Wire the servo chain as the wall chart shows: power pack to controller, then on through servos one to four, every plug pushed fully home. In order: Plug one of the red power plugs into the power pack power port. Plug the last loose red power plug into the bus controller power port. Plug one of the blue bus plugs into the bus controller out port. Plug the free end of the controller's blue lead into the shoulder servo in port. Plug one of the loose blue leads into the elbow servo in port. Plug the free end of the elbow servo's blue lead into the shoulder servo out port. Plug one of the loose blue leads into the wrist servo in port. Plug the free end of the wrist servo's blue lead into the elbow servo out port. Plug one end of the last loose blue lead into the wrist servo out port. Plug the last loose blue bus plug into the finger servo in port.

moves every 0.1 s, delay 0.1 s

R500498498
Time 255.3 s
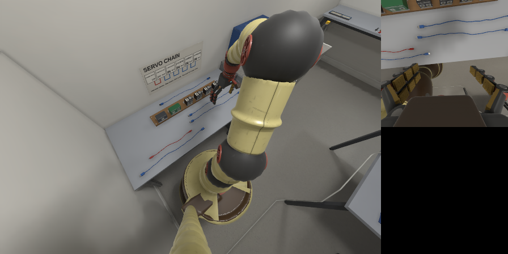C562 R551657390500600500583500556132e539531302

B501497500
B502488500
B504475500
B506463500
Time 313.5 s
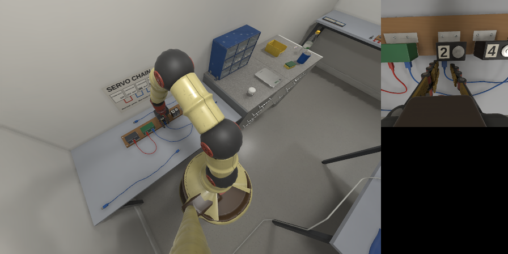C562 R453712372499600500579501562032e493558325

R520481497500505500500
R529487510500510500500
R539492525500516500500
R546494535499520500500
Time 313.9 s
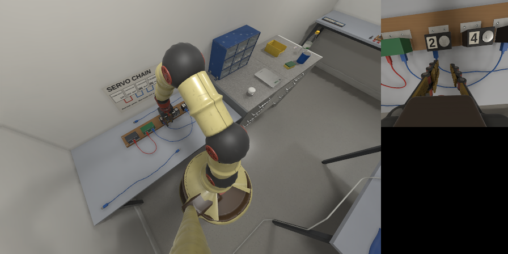C562 R465706376499600500587501550032e502552324

R551493538499522499500
R553493538500523499500
R553493538501523499500
R552493539501523499500
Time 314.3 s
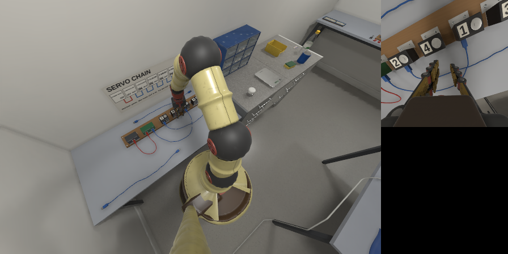C562 R484704390499600499597502523032e510552328

R552493539501523499500
R552494539500523499500
R552494539500523499500
R552493539501523499500
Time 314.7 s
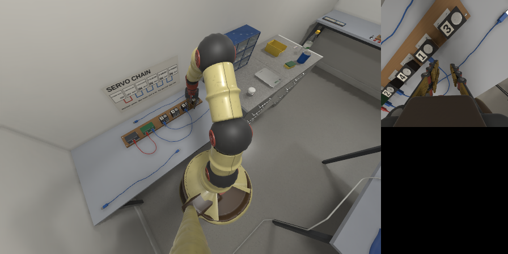C562 R509701410498600499599502484032e523556338

R552493538501523499500
R552493538501523499500
R552493538501523499500
R551493539501523499500
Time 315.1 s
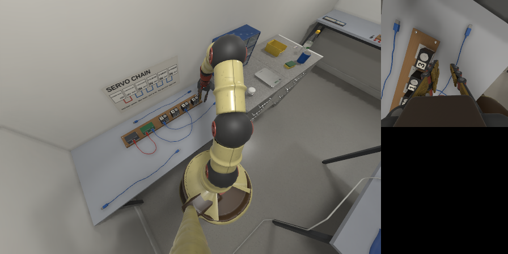C562 R528699424498600500590502456032e531559344

R551493538500523499500
R548493536500521499500
R544494532501519499500
R534495525501515499500
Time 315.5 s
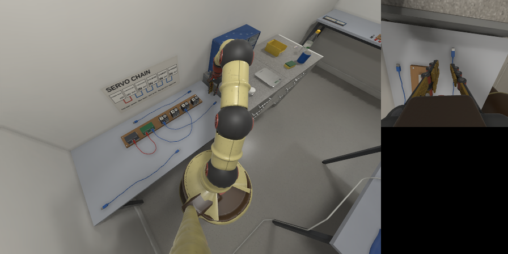C562 R549697441498600500571501429032e541567353

R522496515501510499500
R510496507501505499500
R503497502501502499500
hold
